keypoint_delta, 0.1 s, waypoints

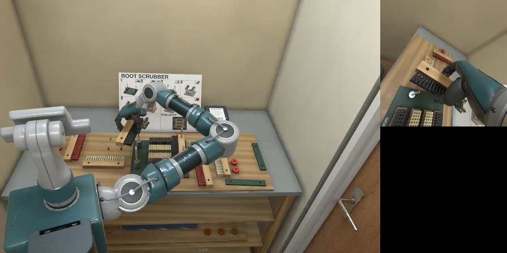R -195 785 898, 0 100 0, -99 0 16, 54, tips 16 11 124, 24 81 126, 6 81 125, -10 43 56, -22 41 51. Base. Camera 996, 5 64 77, 100 -7 0

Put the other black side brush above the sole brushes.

R532508515487500514513500485t501524496i499488499m500488497r500500501l501499501 B500500500
